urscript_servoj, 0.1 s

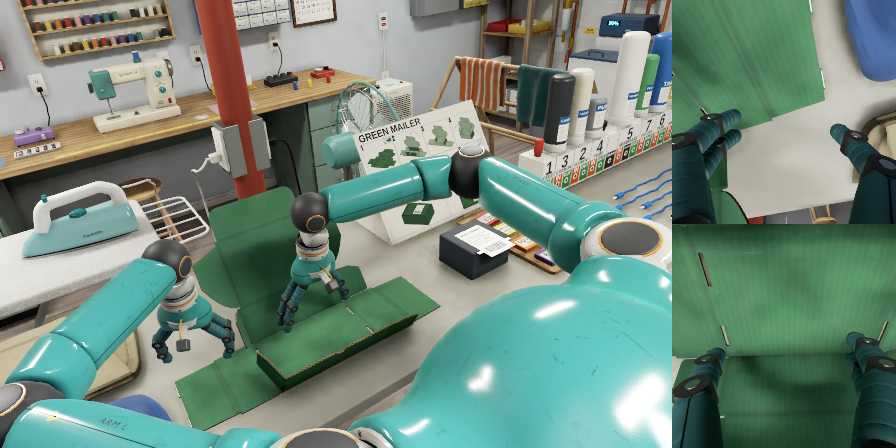R joints 111 43 -79 90 85 -83 -15, 554 -43 53, 14 -1 -99, 5 100 0, 126, tips 0 -71 147, 12 72 148, -12 74 147. L joints 98 63 -67 94 82 -80 -64, 594 194 57, 19 -6 -98, 45 89 4, 93, tips 0 58 146, 12 -51 147, -12 -53 147. Torso joints 395. Base. Camera -115 323 674, 73 -47 -49, -59 -80 -9
servoj([1.9362, 0.7572, -1.3722, 1.5764, 1.4777, -1.4480, -0.2635]) # right
rq_move(0) # right
set_thumb([0.000, -0.071, 0.147]) # right
set_index([0.012, 0.072, 0.148]) # right
set_middle([-0.012, 0.074, 0.147]) # right
servoj([1.7149, 1.1039, -1.1713, 1.6379, 1.4371, -1.3992, -1.1089]) # left
rq_move(68) # left
set_thumb([0.000, 0.058, 0.146]) # left
set_index([0.012, -0.051, 0.147]) # left
set_middle([-0.012, -0.053, 0.147]) # left
set_torso([0.395])
set_base([0.000, 0.000, 0.0000])

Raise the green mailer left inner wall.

servoj([1.9897, 0.7449, -1.3778, 1.5688, 1.3689, -1.4346, -0.2247]) # right
set_thumb([0.000, -0.075, 0.145]) # right
set_index([0.012, 0.074, 0.147]) # right
servoj([1.6962, 1.1297, -1.1547, 1.6588, 1.4729, -1.4116, -1.0120]) # left
rq_move(100) # left
set_thumb([0.000, 0.052, 0.146]) # left
set_index([0.012, -0.039, 0.141]) # left
set_middle([-0.012, -0.042, 0.144]) # left
